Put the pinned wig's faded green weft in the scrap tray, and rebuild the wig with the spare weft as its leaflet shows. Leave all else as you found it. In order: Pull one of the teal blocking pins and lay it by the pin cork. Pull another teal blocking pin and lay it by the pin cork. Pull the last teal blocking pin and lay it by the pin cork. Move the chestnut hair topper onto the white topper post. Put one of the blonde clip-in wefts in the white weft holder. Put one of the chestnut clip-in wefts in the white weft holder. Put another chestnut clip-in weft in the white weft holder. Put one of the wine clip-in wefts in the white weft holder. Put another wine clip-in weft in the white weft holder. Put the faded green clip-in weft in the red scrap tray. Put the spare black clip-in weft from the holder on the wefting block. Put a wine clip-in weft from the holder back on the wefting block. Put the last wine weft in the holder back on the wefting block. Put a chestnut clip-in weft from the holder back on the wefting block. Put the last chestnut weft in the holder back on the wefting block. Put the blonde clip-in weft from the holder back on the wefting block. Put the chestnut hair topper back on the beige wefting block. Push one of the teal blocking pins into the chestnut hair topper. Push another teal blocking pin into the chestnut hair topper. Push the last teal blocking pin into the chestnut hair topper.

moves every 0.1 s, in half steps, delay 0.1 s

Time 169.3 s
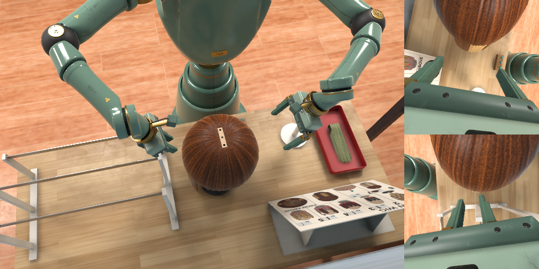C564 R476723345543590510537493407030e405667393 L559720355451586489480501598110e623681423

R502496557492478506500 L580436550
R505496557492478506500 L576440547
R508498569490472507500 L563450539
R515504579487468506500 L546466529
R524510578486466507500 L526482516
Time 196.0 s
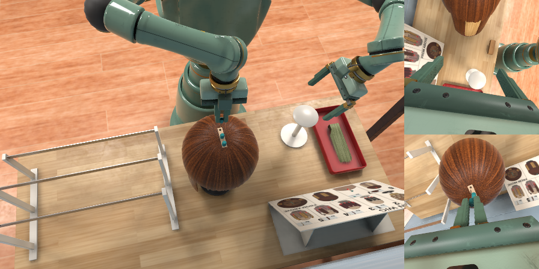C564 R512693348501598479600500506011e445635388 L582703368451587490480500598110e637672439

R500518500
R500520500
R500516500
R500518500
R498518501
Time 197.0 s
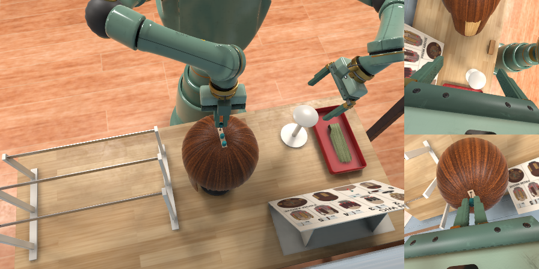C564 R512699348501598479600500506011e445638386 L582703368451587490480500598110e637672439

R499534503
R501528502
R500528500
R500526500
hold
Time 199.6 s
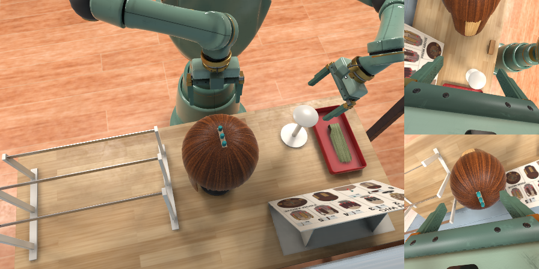C564 R507687358502598479600500506110e437630392 L582703368451587490480500598110e637672439

hold
hold
hold
hold
hold
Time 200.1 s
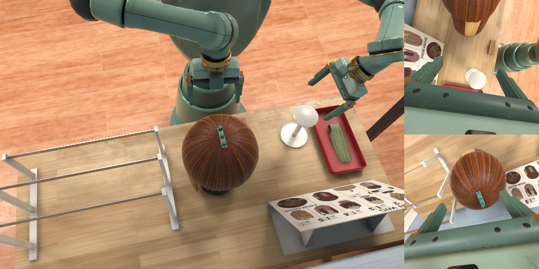C564 R507687359502598479600500506110e437630392 L582703368451587490480500598110e637672439

hold
hold
hold
hold
hold
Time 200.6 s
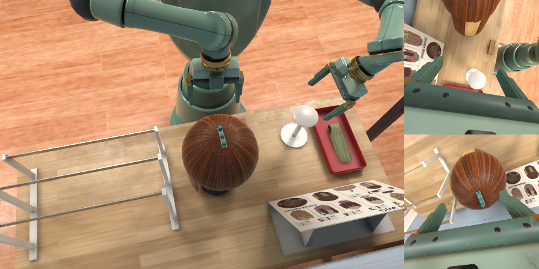C564 R507687359502598479600500506110e437630392 L582703368451587490480500598110e637672439

done
